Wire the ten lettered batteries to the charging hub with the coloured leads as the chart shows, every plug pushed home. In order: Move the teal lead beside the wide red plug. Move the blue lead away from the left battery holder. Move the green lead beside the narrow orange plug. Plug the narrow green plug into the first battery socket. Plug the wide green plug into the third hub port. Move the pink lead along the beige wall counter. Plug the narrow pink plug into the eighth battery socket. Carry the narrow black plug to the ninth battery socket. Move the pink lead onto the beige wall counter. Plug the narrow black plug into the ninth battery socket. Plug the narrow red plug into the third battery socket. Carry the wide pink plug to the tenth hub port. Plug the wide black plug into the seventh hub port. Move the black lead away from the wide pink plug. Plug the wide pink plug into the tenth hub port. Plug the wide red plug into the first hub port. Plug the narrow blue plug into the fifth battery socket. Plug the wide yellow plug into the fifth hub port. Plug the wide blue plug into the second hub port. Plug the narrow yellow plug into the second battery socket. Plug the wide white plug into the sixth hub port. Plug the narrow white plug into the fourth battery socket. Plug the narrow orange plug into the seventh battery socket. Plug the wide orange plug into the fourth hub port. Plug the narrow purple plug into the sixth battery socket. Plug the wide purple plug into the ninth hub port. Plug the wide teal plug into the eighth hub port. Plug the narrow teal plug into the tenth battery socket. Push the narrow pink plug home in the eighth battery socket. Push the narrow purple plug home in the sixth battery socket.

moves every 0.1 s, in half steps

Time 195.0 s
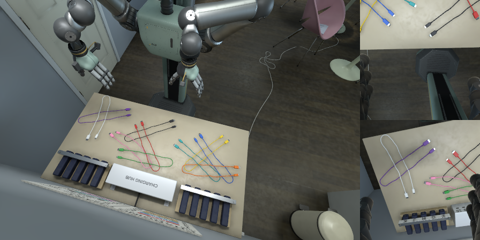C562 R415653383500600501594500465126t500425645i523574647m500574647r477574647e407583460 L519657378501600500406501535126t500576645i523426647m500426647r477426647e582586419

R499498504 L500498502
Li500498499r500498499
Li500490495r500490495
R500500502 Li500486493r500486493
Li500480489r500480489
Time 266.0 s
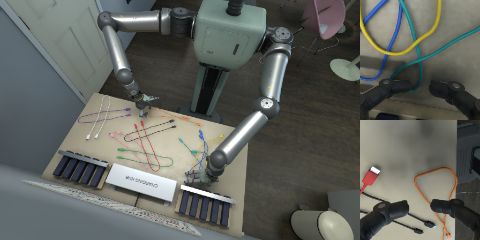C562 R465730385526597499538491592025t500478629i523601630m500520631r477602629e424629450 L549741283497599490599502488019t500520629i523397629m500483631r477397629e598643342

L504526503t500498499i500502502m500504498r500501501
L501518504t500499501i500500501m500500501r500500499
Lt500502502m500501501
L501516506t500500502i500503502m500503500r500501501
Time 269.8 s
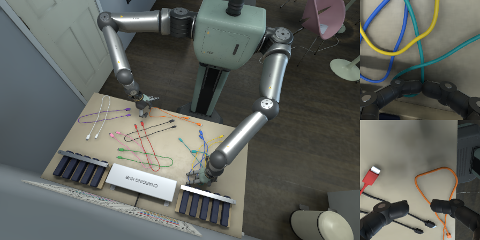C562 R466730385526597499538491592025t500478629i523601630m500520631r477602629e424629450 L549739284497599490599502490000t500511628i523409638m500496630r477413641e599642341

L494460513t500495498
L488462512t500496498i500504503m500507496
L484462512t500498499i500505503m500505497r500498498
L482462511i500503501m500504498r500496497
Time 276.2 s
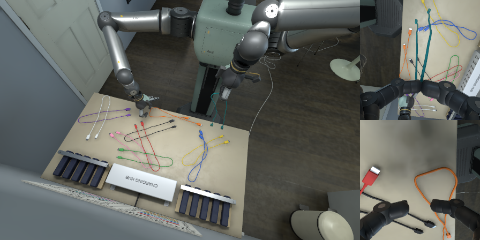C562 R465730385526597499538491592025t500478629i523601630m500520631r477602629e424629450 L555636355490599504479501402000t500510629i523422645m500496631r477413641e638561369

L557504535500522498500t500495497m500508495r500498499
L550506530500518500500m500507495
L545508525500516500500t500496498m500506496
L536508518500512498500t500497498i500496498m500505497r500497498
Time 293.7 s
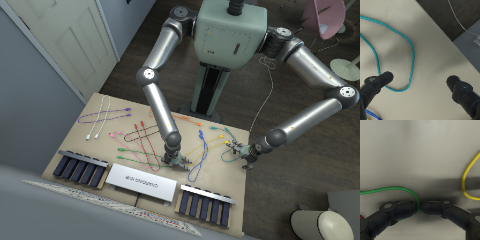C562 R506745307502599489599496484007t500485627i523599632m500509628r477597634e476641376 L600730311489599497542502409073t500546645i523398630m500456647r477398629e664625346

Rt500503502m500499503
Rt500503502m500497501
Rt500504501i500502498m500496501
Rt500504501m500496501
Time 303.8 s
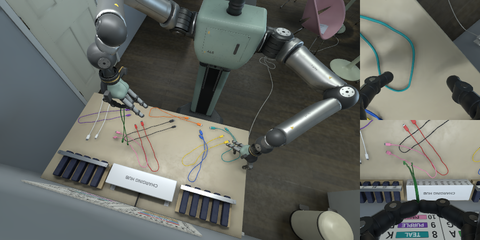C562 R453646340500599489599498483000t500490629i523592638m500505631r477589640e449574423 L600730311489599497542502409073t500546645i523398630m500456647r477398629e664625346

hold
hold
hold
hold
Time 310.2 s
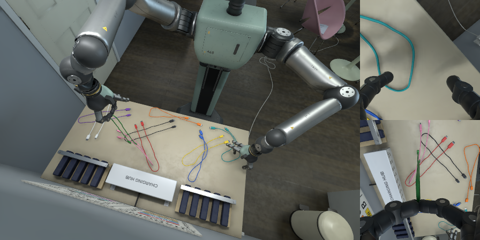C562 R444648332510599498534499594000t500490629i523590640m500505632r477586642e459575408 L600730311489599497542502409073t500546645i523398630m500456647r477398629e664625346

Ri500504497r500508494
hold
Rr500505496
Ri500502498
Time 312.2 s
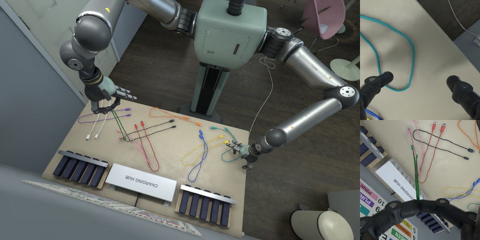C562 R448638334508599493575499566000t500490629i523590640m500505631r477589640e460570413 L600730311489599497542502409073t500546645i523398630m500456647r477398629e664625346

R513464508500552498500r500501499e513484508
R511466508500548498500t500506496i500499500m500491494e517482507
R509478507500528500500r500499500e514488502
R505492505500510500500r500496502
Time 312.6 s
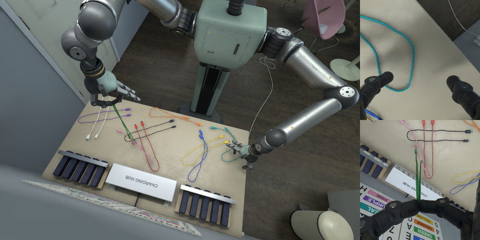C562 R450632335506599491590498543000t500490629i523585643m500505631r477589640e462566416 L600730311489599497542502409073t500546645i523398630m500456647r477398629e664625346

Rt500505497m500492495r500494503
R498500502t500504498i500505497m500494497r500494503
Rt500503498i500507495m500495497r500497502
Ri500508494r500501500
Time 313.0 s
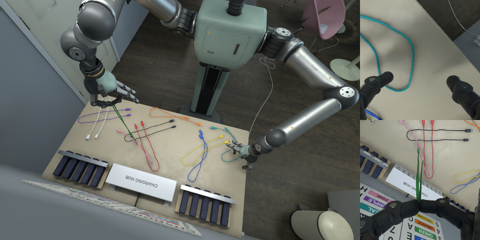C562 R449632334506599491590498543000t500490630i523587641m500505632r477584642e462566416 L600730311490599497542502409073t500546645i523398630m500456647r477398629e664625346

Ri500507495r500503498
Rr500503498
Ri500507495
Rr500502499
hold
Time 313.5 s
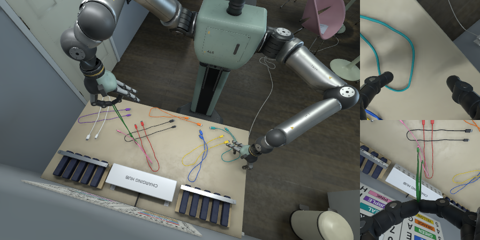C562 R449632334506599491590498543000t500490630i523591639m500505632r477587641e462566416 L600730311489599497542502409073t500546645i523398630m500456647r477398629e664625346

Rr500501499
hold
hold
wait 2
R491522505500478500500
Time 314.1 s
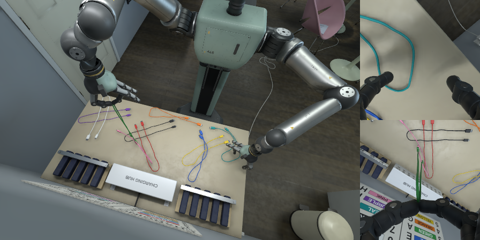C562 R449632334506599491590498543000t500490630i523592638m500505632r477588640e462566416 L600730311490599497542502409073t500546645i523398630m500456647r477398629e664625346

R481544505500458500500
R475554504500452500500
R475554504500452502500t500504498i500502499m500494496r500499501
R477552505500456502500t500504497i500501499m500493495r500496502
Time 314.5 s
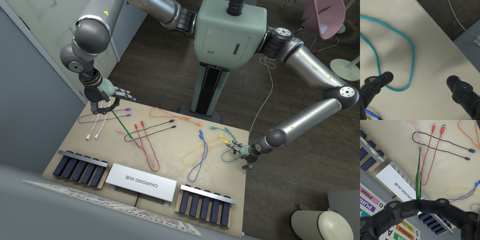C562 R444643335508599494571498571000t500490630i523592638m500505632r477588640e458571415 L600730311490599497542502409073t500546645i523398630m500456647r477398629e664625346

R481548505498460500500t500505497i500499500m500492495r500494503
R483546505498466500500i500498501m500491494r500493504
R481546505500470500500t500506496i500494504
R479542503500478500500i500493504r500496502
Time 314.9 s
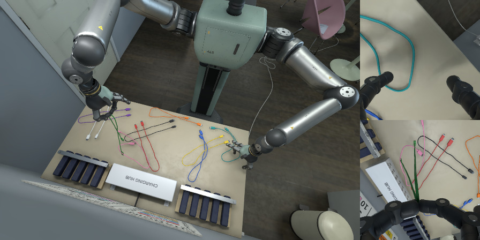C562 R440654336510599496549498587000t500490629i523590639m500505631r477581643e454576413 L600730311490599497542502409073t500546645i523398630m500456647r477398629e664625346

R476540500500484502500t500505497i500493504r500497502
R474534498500492502500i500496502m500492495r500497501
R472530498500496500500t500503498i500497501m500495497r500501500
R468530497i500499500r500504498
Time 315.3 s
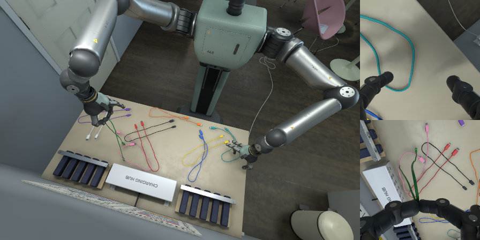C562 R434662335510599497541498591000t500490629i523583643m500505632r477578645e451582410 L600730311490599497542502409073t500546645i523398630m500456647r477398629e664625346

R468532497i500502499r500507497
R466534497i500504498r500506496
R466532495i500504498r500505497
R466532495i500503498
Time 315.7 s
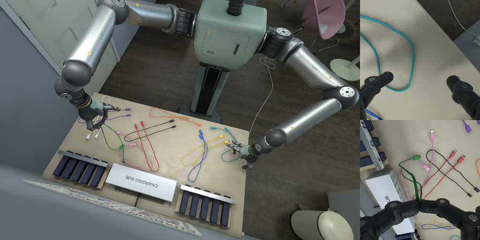C562 R426670334510599497541498591000t500490629i523585641m500505632r477585641e450588406 L600730311490599497542502409073t500546645i523398630m500456647r477398629e664625346

R468532495r500503499
R468532495r500502499
R470530495
R482518497
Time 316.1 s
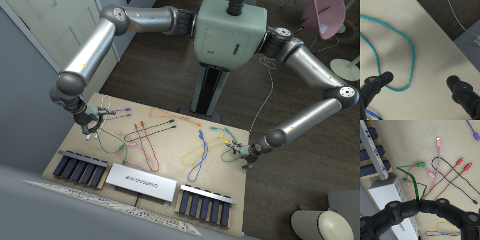C562 R419677332511599497541498591000t500490629i523587640m500505632r477588640e450595401 L600730311490599497542502409073t500546645i523398630m500456647r477398629e664625346

Ri500501500
hold
hold
hold
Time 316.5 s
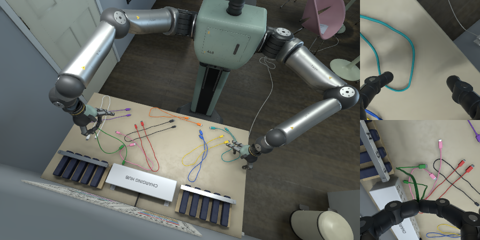C562 R418678332510599497541498591000t500490629i523589640m500505632r477588640e450596400 L600730311490599497542502409073t500546645i523398630m500456647r477398629e665625346

Ri500500499
R507506497500506500500i500501499
R514514490500514500500i500500499
R521520485500520500500
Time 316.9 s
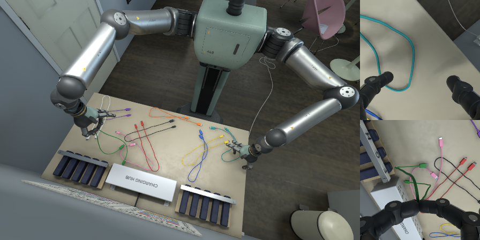C562 R419680330510599497546498589000t500490629i523589639m500505632r477588640e450598400 L600730311490599497542502409073t500546645i523398630m500456647r477398629e664625346

R523520483500522500500
R523518481498526500500
R524512477498530500500
R526508478500534500500i500500501
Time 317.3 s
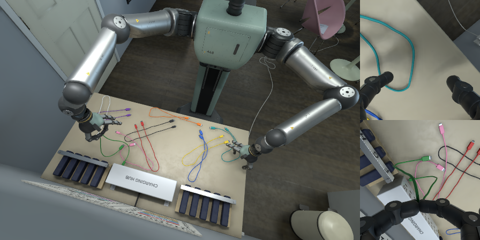C562 R424684325510599494563498578000t500490629i523588639m500505632r477588640e450601398 L600730311490599497542502409073t500546645i523398630m500456647r477398629e664625346

R528506474500538500500t500504498i500499501m500494496r500499500
R528504474500540500500t500503498
R528504474500540500500t500504498i500497501r500498501
R523502479498532500500t500504497i500496502m500493495r500497502
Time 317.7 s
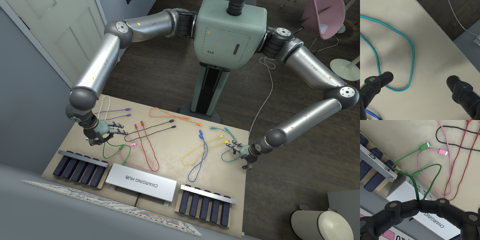C562 R430685318507599492583498556000t500490629i523587640m500505632r477587640e453604394 L600730311490599497542502409073t500546645i523398630m500456647r477398629e664625346

Rt500505497i500495503m500492495r500495503
Rm500493495r500494503
R499498504500500500500t500503498m500495497r500497501
Ri500502499r500502499
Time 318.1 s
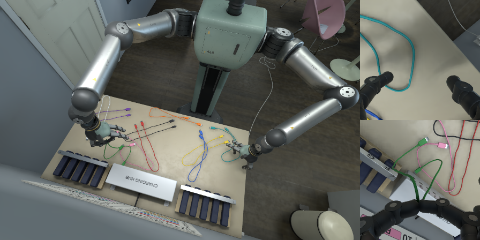C562 R431686317507599491586498550000t500490629i523582643m500505631r477581643e453604394 L600730311490599497542502409073t500546645i523398630m500456647r477398629e665625346

Ri500504498r500505498
Rr500505498
R503490505i500503498r500503498
R506476503i500502498r500502499
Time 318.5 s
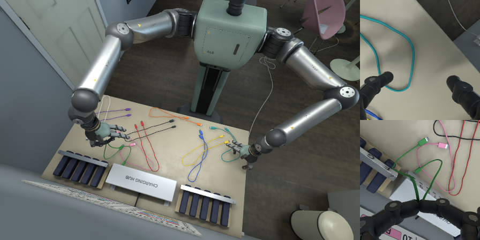C562 R431685317507599492586498551000t500490629i523586641m500505632r477586641e453604394 L600730311490599497542502409073t500546645i523398630m500456647r477398629e664625346

R508468499i500502499
R510466500
R510464500
R508464499500502500500
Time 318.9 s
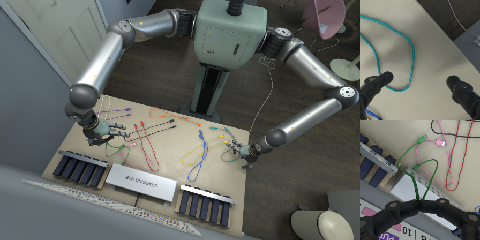C562 R432678316507599492586498551000t500490629i523588640m500505632r477588640e456601392 L600730311490599497542502409073t500546645i523398630m500456647r477398629e664625346

R508466501500506500500
R508466503500508500500e522482489
R506464503500508500500e521478493
R505462505500508500500e521480493
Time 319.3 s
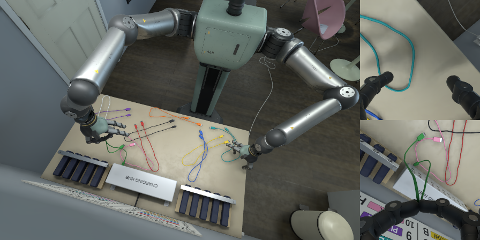C562 R433671315507599491589498546000t500490629i523588640m500505632r477588640e459596392 L600730311490599497542502409073t500546645i523398630m500456647r477398629e664625346

R505462505500510500500e521484493
R507464505500512500500e519486493
R509462505500514500500e519482497
R511464508500514500500e516480498
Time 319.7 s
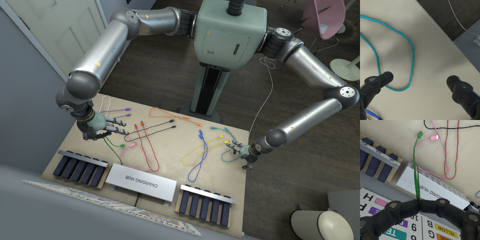C562 R435662315506599491592498538000t500490629i523588640m500505632r477588640e462591392 L600730311490599497542502409073t500546645i523398630m500456647r477398629e665625346

R515462510500514500500e514480502
R517462511500516500500e511480506
R518462513500518500500e511478506
R520460513500518500500
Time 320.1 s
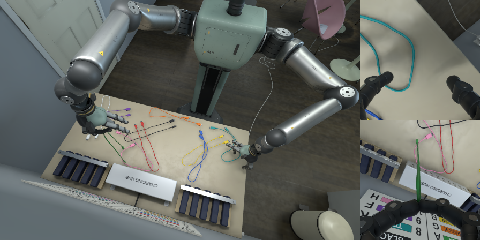C562 R438654317504599490596498527000t500490629i523588640m500505632r477588640e463585395 L600730311489599497542502409073t500546645i523398630m500456647r477398629e665625346

R524462516500520500500
R527466520500520500500e503476517
R531468523500520500500e500472524
R530472527500520500500e498476524
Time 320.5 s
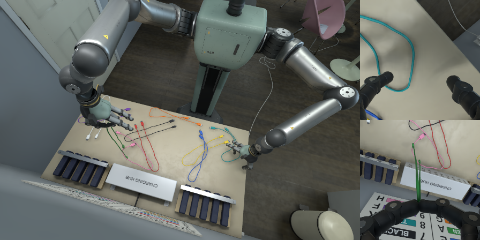C562 R443647320502599489599499512000t500490629i523588640m500505632r477588640e462579401 L600730311490599497542502409073t500546645i523398630m500456647r477398629e664625346

R525480522500516498500e500484516
R514490512
hold
hold
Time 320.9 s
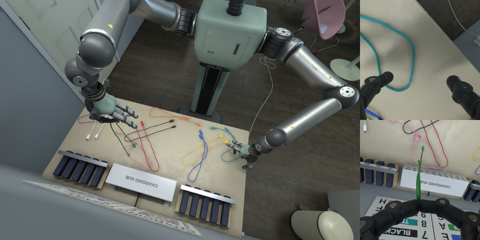C562 R447644322502599489600498504000t500490629i523588640m500505632r477588640e462576404 L600730311489599497542502409073t500546645i523398630m500456647r477398629e664625346

hold
hold
hold
hold
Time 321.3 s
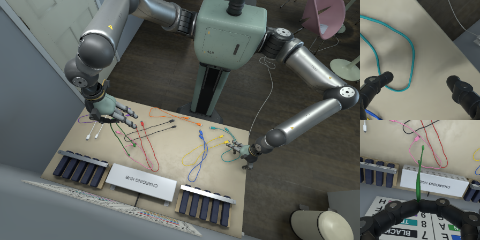C562 R447644322502599490600498505000t500490629i523588640m500505632r477588640e462576404 L600730311490599497542502409073t500546645i523398630m500456647r477398629e665625346

hold
hold
hold
hold
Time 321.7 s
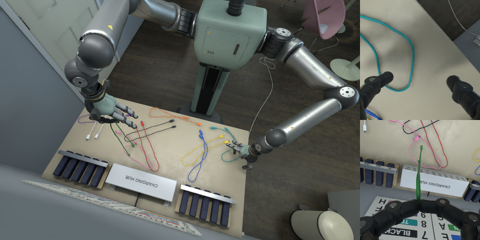C562 R447644322502599490600498505000t500490629i523588640m500505632r477588640e462576404 L600730311490599497542502409073t500546645i523398630m500456647r477398629e664625346

hold
hold
hold
hold
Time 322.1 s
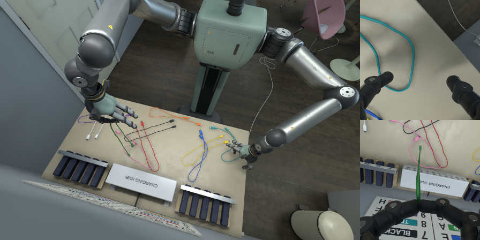C562 R447644322502599490600498505000t500490629i523588640m500505632r477588640e462576404 L600730311489599497542502409073t500546645i523398630m500456647r477398629e664625346

hold
hold
R481510507500508500500
R462520512500514500500
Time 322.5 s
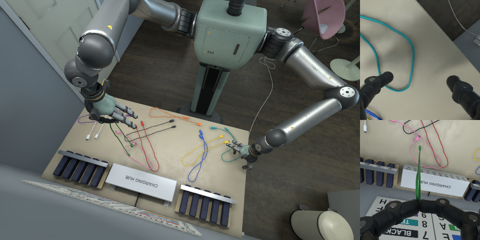C562 R445645322502599490600498502000t500490629i523588640m500505632r477588640e461577404 L600730311489599497542502409073t500546645i523398630m500456647r477398629e664625346

R453526513500514500500
R455528513500514500500
R462532510500514500500
R472536508498512502500
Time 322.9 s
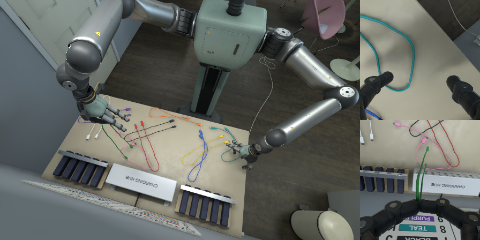C562 R435652324501599490600498491000t500490629i523588640m500505632r477588640e456581405 L600730311490599497542502409073t500546645i523398630m500456647r477398629e664625346

R487536506498508502500
R497534504500504500500
R508534501500502500500
R518532499500504500500
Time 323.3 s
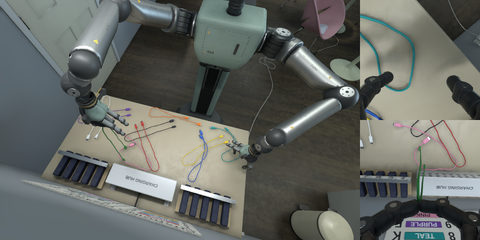C562 R434660325500599489599498487000t500490629i523588640m500505632r477588640e452585406 L600730311490599497542502409073t500546645i523398630m500456647r477398629e665625346

R527530498
R531530497
R533534495498502500500
R537536496
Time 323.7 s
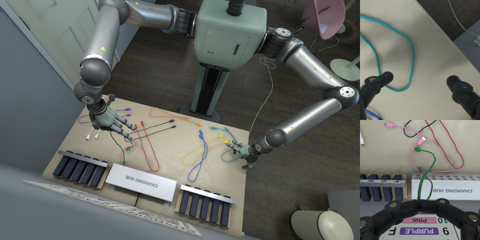C562 R440667323500599489599498485000t500490629i523588640m500505632r477588640e450588406 L600730311489599497542502409073t500546645i523398630m500456647r477398629e665625346

R539540494500502500500
R544542493500502500500
R548544491e509514479
R552544490
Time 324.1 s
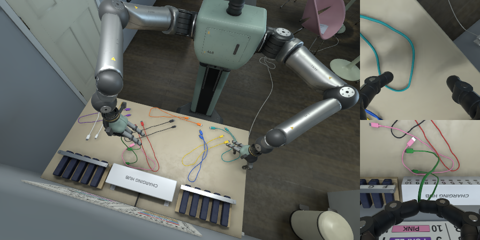C562 R450677321500599489599498484000t500490629i523588640m500505632r477588640e450591403 L600730311490599497542502409073t500546645i523398630m500456647r477398629e664625346

R552546492
R554548492
R554550490
R556552488
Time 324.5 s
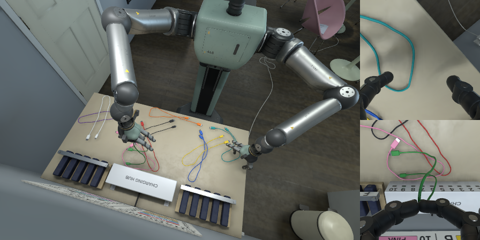C562 R461688318500599489599498484000t500490629i523588640m500505632r477588640e452596399 L600730311490599497542502409073t500546645i523398630m500456647r477398629e664625346

R556552490
R560554491
R558556491
R558556491
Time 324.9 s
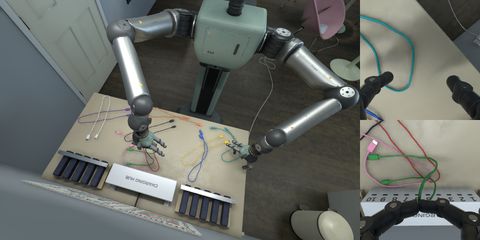C562 R474700315500599489599498484000t500490629i523588640m500505632r477588640e456602392 L600730311490599497542502409073t500546645i523398630m500456647r477398629e664625346

R558558491e532532462
R556558492e534530465
R556558492
R556558492
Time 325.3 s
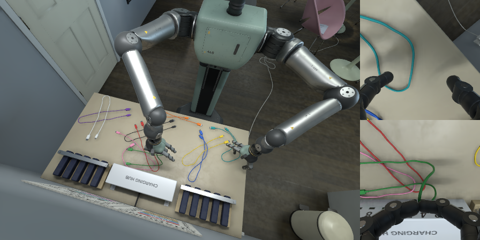C562 R487713313500599490599498484000t500490629i523588640m500505632r477588640e462609385 L600730311489599497542502409073t500546645i523398630m500456647r477398629e664625346

R552556492
R552558494
R550556493
R546552493
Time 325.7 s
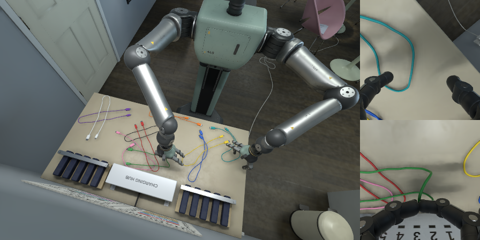C562 R498726311500599490599498484000t500490629i523588640m500505632r477588640e470618378 L600730311489599497542502409073t500546645i523398630m500456647r477398629e664625346

R543552495
R539550496
R533544497
R527540498e534528487
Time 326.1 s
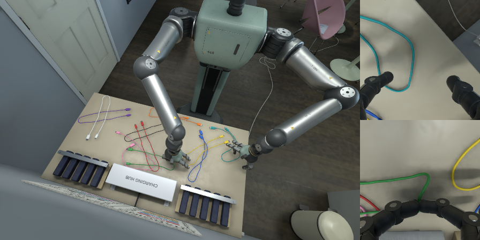C562 R507737309500599490599498484000t500490629i523588640m500505632r477588640e477626374 L600730311489599497542502409073t500546645i523398630m500456647r477398629e665625346

R518534499
R508524499
R502512502
R499504504
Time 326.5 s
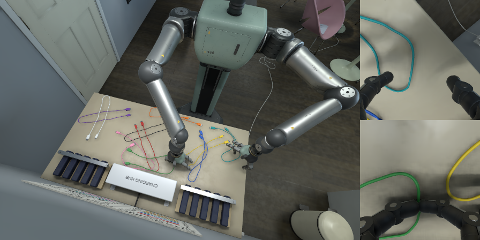C562 R510743308501599489599498484000t500490629i523589639m500505632r477588640e480629373 L600730311489599497542502409073t500546645i523398630m500456647r477398629e665625346

Rt500504498i500498501m500494496r500499500
Rt500504497i500496502m500493495r500498501
Rt500505497i500494503m500492495r500496502
Ri500493504m500491495r500494503
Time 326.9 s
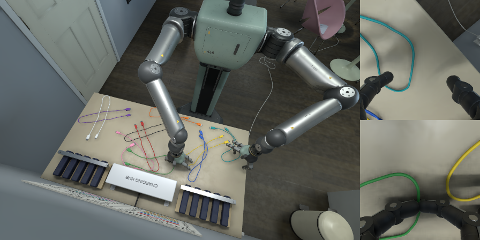C562 R510743308501599489599497484000t500490629i523588640m500505631r477585641e480630373 L600730311489599497542502409073t500546645i523398630m500456647r477398629e664625346

Ri500495503
Rt500498499i500499501m500500497r500502499
Rt500486501i500505497m500516500r500512493
Rt500476502i500509494m500527501r500513492
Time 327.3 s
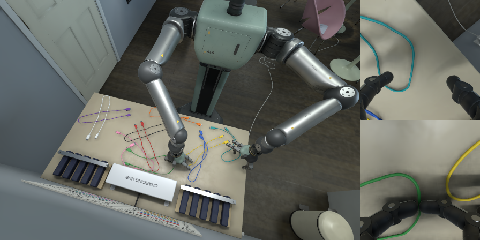C562 R510743308501599489599497484008t500485629i523590639m500511631r477589640e480630373 L600730311489599497542502409073t500546645i523398630m500456647r477398629e664625346

Rt500477502i500509494m500526502r500513491
Ri500510493r500511491
Ri500510492
Ri500505495
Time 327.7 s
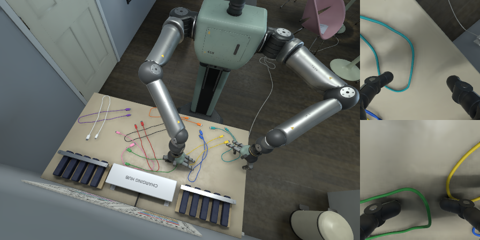C562 R510743308500599489599498484048t500467630i523602630m500532632r477601630e480630373 L600730311489599497542502409073t500546645i523398630m500456647r477398629e665625346

Rt500498500i500502498
Rm500501500r500501499
R496498501
R495498503
R495496505
